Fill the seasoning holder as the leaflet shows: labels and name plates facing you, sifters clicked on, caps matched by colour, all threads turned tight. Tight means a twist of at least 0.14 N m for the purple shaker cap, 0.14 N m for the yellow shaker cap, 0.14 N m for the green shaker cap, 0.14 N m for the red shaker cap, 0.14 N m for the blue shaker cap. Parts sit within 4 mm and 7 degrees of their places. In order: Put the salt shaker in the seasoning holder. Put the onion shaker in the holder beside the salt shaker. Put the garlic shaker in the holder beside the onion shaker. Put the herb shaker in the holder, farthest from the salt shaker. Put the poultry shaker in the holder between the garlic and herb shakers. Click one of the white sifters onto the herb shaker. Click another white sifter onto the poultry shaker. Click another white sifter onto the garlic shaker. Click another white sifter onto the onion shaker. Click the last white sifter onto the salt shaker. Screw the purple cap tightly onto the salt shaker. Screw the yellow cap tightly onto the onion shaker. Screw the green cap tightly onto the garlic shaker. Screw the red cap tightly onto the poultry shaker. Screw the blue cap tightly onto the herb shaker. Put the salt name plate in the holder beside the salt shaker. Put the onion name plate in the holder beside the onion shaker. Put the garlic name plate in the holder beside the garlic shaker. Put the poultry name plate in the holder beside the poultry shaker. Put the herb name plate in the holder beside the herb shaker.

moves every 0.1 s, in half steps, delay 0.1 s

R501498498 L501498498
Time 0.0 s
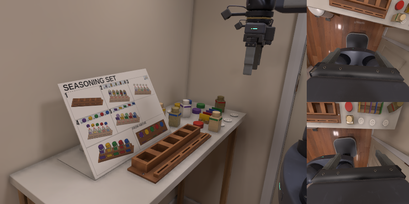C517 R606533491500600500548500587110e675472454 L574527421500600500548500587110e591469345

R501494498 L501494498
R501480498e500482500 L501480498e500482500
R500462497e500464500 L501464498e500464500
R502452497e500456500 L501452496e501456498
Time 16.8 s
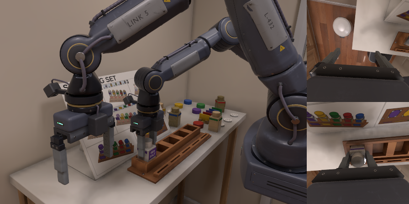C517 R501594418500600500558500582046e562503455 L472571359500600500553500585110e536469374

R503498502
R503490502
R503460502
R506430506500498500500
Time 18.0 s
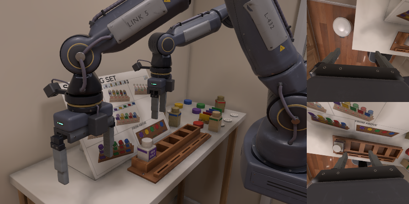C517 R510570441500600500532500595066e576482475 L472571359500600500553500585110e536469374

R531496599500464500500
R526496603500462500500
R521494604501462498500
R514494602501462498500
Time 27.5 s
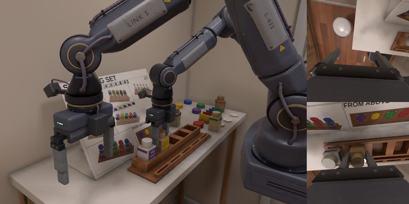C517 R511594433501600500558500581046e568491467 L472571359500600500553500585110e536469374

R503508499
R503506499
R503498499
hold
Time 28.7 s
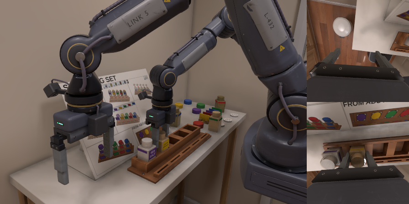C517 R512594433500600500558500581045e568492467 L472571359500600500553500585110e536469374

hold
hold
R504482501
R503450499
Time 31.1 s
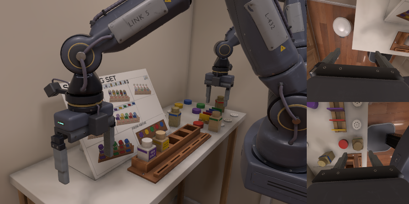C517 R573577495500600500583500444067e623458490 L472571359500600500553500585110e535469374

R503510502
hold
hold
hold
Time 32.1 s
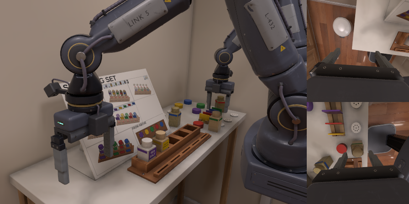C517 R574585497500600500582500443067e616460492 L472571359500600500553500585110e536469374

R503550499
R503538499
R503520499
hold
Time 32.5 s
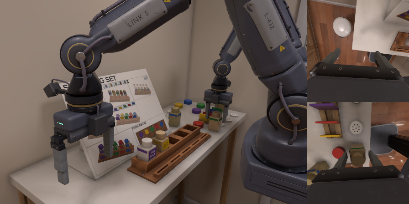C517 R574596497500600500582500443067e605465493 L472571359500600500553500585110e536469374

hold
R503498499500500500460
R503500499500500500460
R502500501500500500460
hold
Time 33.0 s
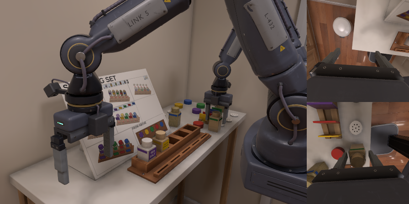C517 R574597497500600500582500443067e604465493 L472571359500600500553500585110e536469374

R502498501500500500460
R503498499500500500460
R503498499499500502490
R503498499499500502490
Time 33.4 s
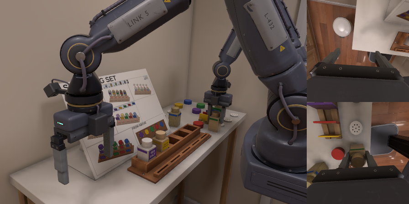C517 R574597497500600500582500443046e604465493 L472571359500600500553500585110e536469374

R502498501500500500490
hold
hold
R503500499
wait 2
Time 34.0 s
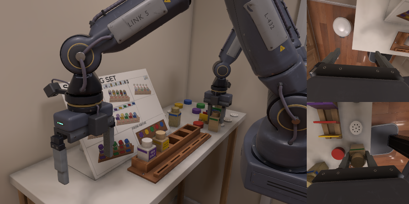C517 R574597497500600500582500443046e604466493 L472571359500600500553500585110e536469374

R496468495
R487440487500496500500
R469436468502466501500
R453450455500434500500e517492499
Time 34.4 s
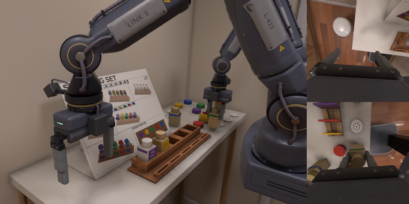C517 R573590495500600500583500444046e610462491 L472571359500600500553500585110e536469374

R446466451500416500500
R451484454500412500500
R456492457500410500500
R459494461497410501500
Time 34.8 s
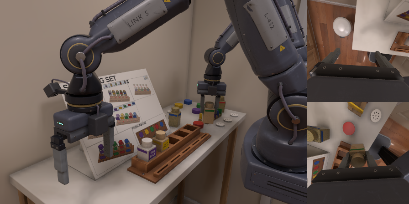C517 R562583485500600501600500499046e610462491 L472571359500600500553500585110e535469374

R459494461497410501500
R462494463499412502500
R463494462500410500500
R464496464500412500500
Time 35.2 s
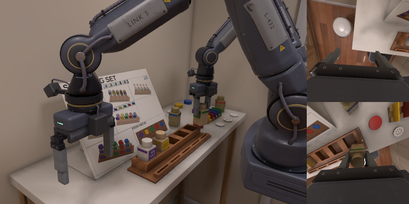C517 R552582477500600500578500563046e604466493 L472571359500600500553500585110e535469374

R464496464499412502500
R464494464499412502500e467526517
R462494463500410500500
R462494463500412500500
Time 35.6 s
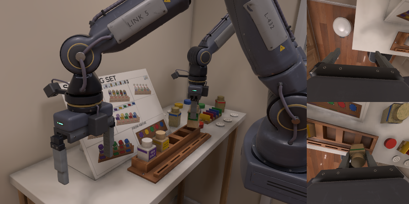C517 R544581468500600500521500598046e596471496 L472571359500600500553500585110e536469374

R460494459499412502500
R455494456499410502500
R448496452502408501500
R447498449502416501500
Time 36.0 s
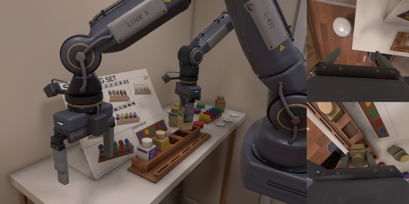C517 R534580460500600500455500589046e588477496 L472571359500600500553500585110e535469374

R451508451500438500500
R462520463499466502500
R480520480499484502500
R497512493
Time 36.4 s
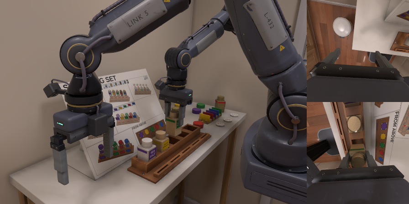C517 R523582450500600500419500559046e577486492 L472571358500600500553500585110e536469374

R503506499
R503504502
hold
hold
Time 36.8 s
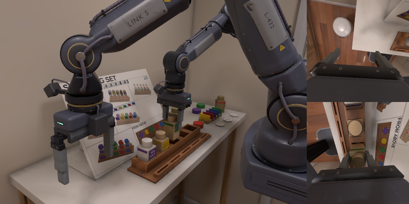C517 R522585449500600500418500558046e576487492 L472571359500600500553500585110e536469374

hold
R503500499
R503504499
R503508502500498500500
R503510502
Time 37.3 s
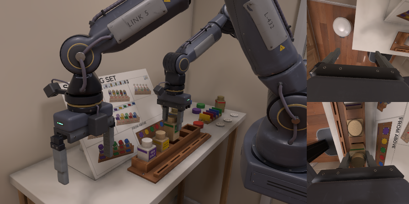C517 R522586449500600500418500558046e575488491 L472571359500600500553500585110e536469374

R503510502
R503510499
R503510499
R503510499
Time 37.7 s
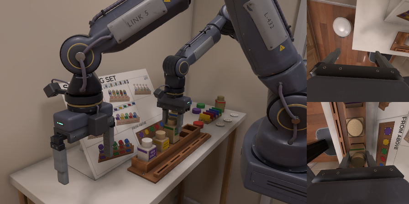C517 R522588449500600500418500557046e574489491 L472571359500600500553500585110e536469374

R502508501
R502508501
R503508499
R504510501e495512504
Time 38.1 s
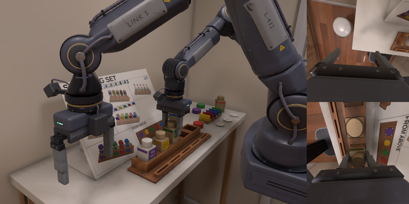C517 R522591449500600500418500557046e574490491 L472571359500600500553500585110e536469374

R504510501
R503510502
R502508501
R503508499
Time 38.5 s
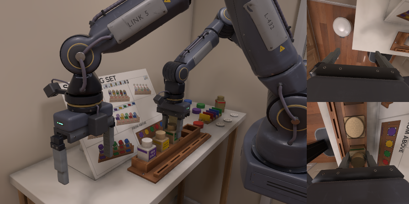C517 R522593449500600500418500557046e573492492 L472571359500600500553500585110e536469374

R503508499
R503508499
R502498501
hold
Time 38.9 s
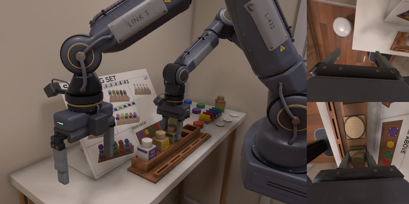C517 R522595449500600500418500557046e572492491 L472571359500600500553500585110e536469374

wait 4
R503498499500500500512
hold
hold
hold
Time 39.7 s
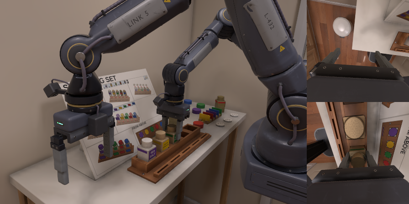C517 R522595449500600500418500557046e572492491 L472571359500600500553500585110e536469374

R503496502
R503472502
R503438502
R504412512
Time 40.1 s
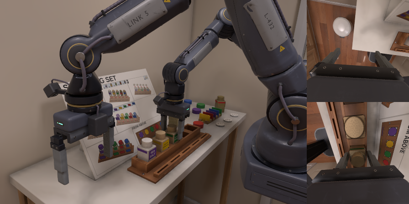C517 R522592449500600500418500557058e573491492 L472571359500600500553500585110e536469374

R506406530500498500500
R510434561500496500500
R515470594500494500508
R519494610500492500500
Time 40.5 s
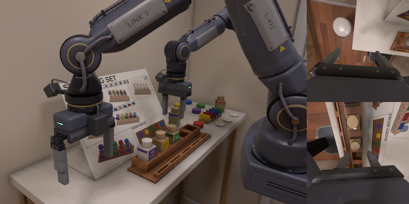C517 R523575456500600500417500556058e582483496 L472571358500600500553500585110e536469374

R518500612500490500500
R518498612501488498500e541508558
R518498612501488498500
R517498614500490500500
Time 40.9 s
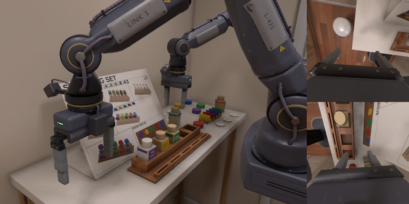C517 R526574480500600500413500550066e592483509 L472571359500600500553500585110e536469374

R518500612500492500500
R515514591
R510532561502498501500
R505532532
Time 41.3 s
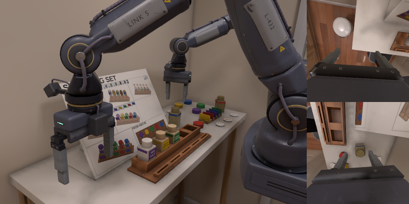C517 R529575502500600500410500544066e599484518 L472571359500600500553500585110e536469374

R503516509
R502506501
R503502499
hold
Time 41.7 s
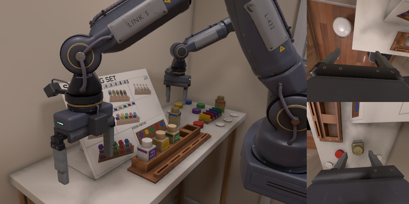C517 R530580507500600500410500544066e599486520 L472571359500600500553500585110e536469374

hold
hold
R503520499
R503542499500498500500
R503554499
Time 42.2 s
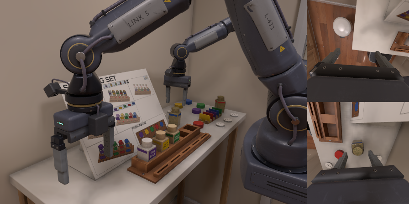C517 R530582507500600500410500544066e599487520 L472571359500600500553500585110e536469374

R502554501
R502548501
R503540499
R503522499
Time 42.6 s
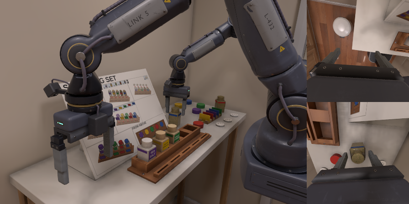C517 R530594507500600500410500543066e594492521 L472571359500600500553500585110e536469374

hold
hold
R503498499500500500460
R503498499500500500460
R500498500500500500460
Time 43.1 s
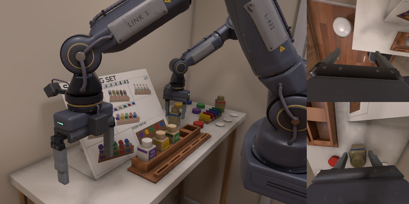C517 R530597507500600500410500543066e593494521 L472571359500600500553500585110e536469374

hold
R503498499500500500460
R503498499500500500460
R503498499500500500490
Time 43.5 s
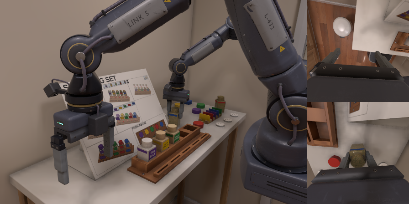C517 R530597507500600500410500543046e593494521 L472571359500600500553500585110e536469374

R503498499499500502490
R503498499499500502490
hold
hold
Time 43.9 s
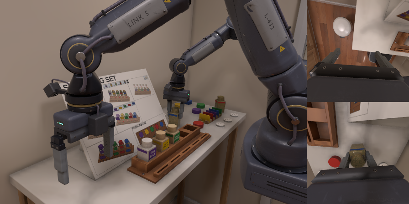C517 R530597506500600500410500543046e594494522 L472571359500600500553500585110e536469374

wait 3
R507468493
R510438485500508500500e522470493
R511440479500540500500
R515462477500574500500
